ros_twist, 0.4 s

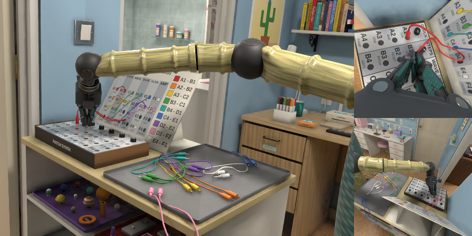R 1066 47 905, 48 -25 -84, -46 -89 0, 5. Base. Camera -20 678 1217, 69 -68 -23, -69 -72 8

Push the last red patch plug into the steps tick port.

twist: {linear: {x: 0.000, y: 0.000, z: -0.024}, angular: {x: -0.01, y: -0.01, z: 0.00}}
gripper: {position: 0.000}
cmd_vel: {linear: {x: 0.000, y: 0.000}, angular: {z: 0.000}}
